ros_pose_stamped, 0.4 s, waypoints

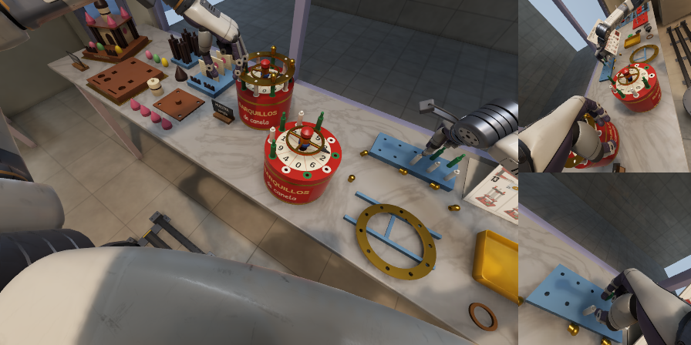R 611 -356 97, 6 -3 -100, 91 -42 7, 9, tips 15 30 125, 15 64 125, 7 44 74, -10 41 66, -21 39 59. L 546 218 275, 0 1 -100, -26 96 1, 33, tips 15 -22 125, 24 -71 126, 6 -71 125, -10 -40 66, -21 -39 60. Camera 117 18 550, 53 14 -84, 26 -97 0
right_pose: {position: {x: 0.6114, y: -0.3560, z: 0.0966}, orientation: {x: 0.842, y: 0.538, z: 0.018, w: 0.028}}
right_gripper: {position: 0.0092}
right_thumb: {thumb_x: 0.0149, thumb_y: 0.0298, thumb_z: 0.1246}
right_index: {index_x: 0.0155, index_y: 0.0641, index_z: 0.1251}
right_middle: {middle_x: 0.0066, middle_y: 0.0438, middle_z: 0.0740}
right_ring: {ring_x: -0.0098, ring_y: 0.0406, ring_z: 0.0657}
right_little: {little_x: -0.0210, little_y: 0.0390, little_z: 0.0593}
left_pose: {position: {x: 0.5462, y: 0.2177, z: 0.2751}, orientation: {x: -0.133, y: 0.991, z: 0.003, w: 0.000}}
left_gripper: {position: 0.0334}
left_thumb: {thumb_x: 0.0150, thumb_y: -0.0225, thumb_z: 0.1246}
left_index: {index_x: 0.0235, index_y: -0.0712, index_z: 0.1257}
left_middle: {middle_x: 0.0063, middle_y: -0.0706, middle_z: 0.1255}
left_ring: {ring_x: -0.0096, ring_y: -0.0403, ring_z: 0.0658}
left_little: {little_x: -0.0214, little_y: -0.0386, little_z: 0.0597}

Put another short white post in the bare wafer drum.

right_pose: {position: {x: 0.6113, y: -0.3545, z: 0.0662}, orientation: {x: 0.841, y: 0.539, z: 0.018, w: 0.028}}
right_gripper: {position: 0.0091}
right_thumb: {thumb_x: 0.0150, thumb_y: 0.0298, thumb_z: 0.1247}
right_index: {index_x: 0.0154, index_y: 0.0632, index_z: 0.1250}
right_middle: {middle_x: 0.0066, middle_y: 0.0440, middle_z: 0.0737}
right_ring: {ring_x: -0.0098, ring_y: 0.0406, ring_z: 0.0649}
right_little: {little_x: -0.0215, little_y: 0.0391, little_z: 0.0589}
left_pose: {position: {x: 0.5464, y: 0.2178, z: 0.2751}, orientation: {x: -0.133, y: 0.991, z: 0.003, w: 0.000}}
left_thumb: {thumb_x: 0.0148, thumb_y: -0.0226, thumb_z: 0.1246}
left_index: {index_x: 0.0235, index_y: -0.0711, index_z: 0.1257}
left_middle: {middle_x: 0.0064, middle_y: -0.0706, middle_z: 0.1255}
left_ring: {ring_x: -0.0096, ring_y: -0.0404, ring_z: 0.0657}
left_little: {little_x: -0.0210, little_y: -0.0391, little_z: 0.0593}
